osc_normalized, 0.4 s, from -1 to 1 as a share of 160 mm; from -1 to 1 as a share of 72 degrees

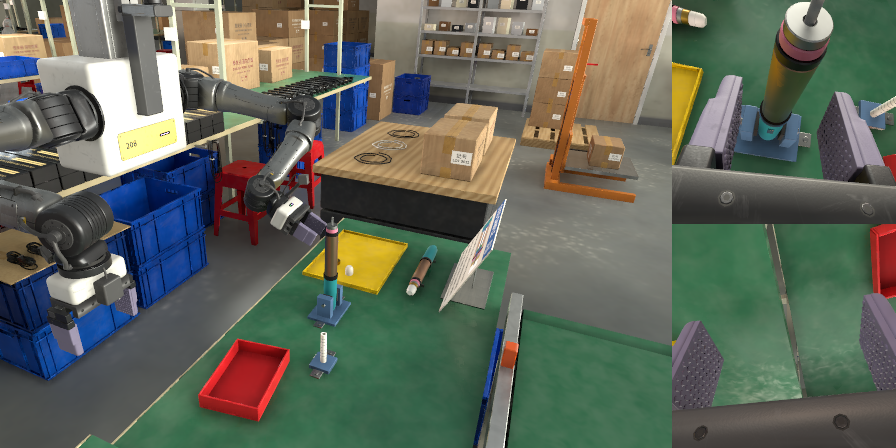R 478 -544 1034, 0 0 -100, 0 100 0, 94. L 583 8 968, 89 4 -45, 5 -100 0, 53. Base. Camera 1030 -935 1496, -34 83 -44, 92 40 3

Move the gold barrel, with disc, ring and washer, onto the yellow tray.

[0.000, 0.000, 0.000, 0.000, 0.000, 0.000, -1.00, 0.285, -0.012, -0.055, 0.002, -0.013, -0.005, 0.48, 0.000, 0.000, 0.000]
